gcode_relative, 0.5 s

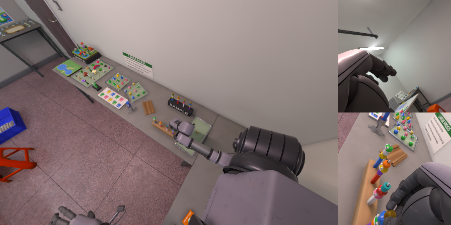R 347 -346 163, -1 1 -100, 93 -36 -1, 8, tips 15 35 124, 22 60 125, 5 56 126, -12 42 56, -28 40 51. L 443 257 384, 75 26 -61, -59 -17 -79, 96, tips 15 12 123, 26 -105 124, 5 -106 125, -16 -106 122, -40 -102 103. Base. Camera 197 -56 983, 28 -42 -87, -83 -55 0

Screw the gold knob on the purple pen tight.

T1 G91 G1 X0.7 Y-0.9 Z-0.4 A0.0 B-0.3 C-57.3 S0.0
